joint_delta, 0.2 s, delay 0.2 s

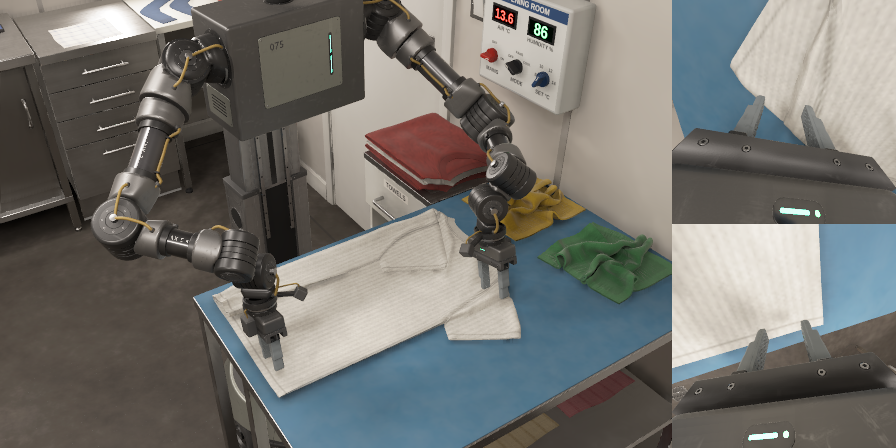R joints 44 46 -62 100 -76 -40 43, 481 -334 868, 21 -2 -98, 97 -8 21, 46. L joints 53 19 -57 68 -76 -45 24, 609 180 879, 23 -2 -97, -97 8 -24, 52. Torso joints 872. Base. Camera 1455 -795 1959, -68 45 -58, 57 82 -4

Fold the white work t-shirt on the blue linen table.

R580459421367506597460500 L563410477243538569374500
